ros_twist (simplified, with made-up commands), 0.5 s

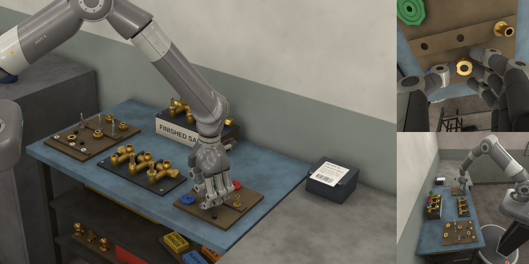R 656 -104 47, 0 0 -100, 40 -92 0, 24, tips 0 -22 175, 30 19 177, 0 25 178, -30 20 177. Base. Camera 324 -1283 917, 22 85 -48, 97 -24 2

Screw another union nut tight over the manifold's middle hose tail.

twist: {linear: {x: -0.061, y: 0.068, z: 0.088}, angular: {x: 0.00, y: 0.00, z: 1.68}}
gripper: {position: 0.009}
thumb: {thumb_x: 0.000, thumb_y: 0.000, thumb_z: 0.000}
index: {index_x: 0.000, index_y: 0.000, index_z: 0.000}
middle: {middle_x: 0.000, middle_y: 0.000, middle_z: 0.000}
ring: {ring_x: 0.000, ring_y: 0.000, ring_z: 0.000}
cmd_vel: {linear: {x: 0.000, y: 0.000}, angular: {z: 0.000}}
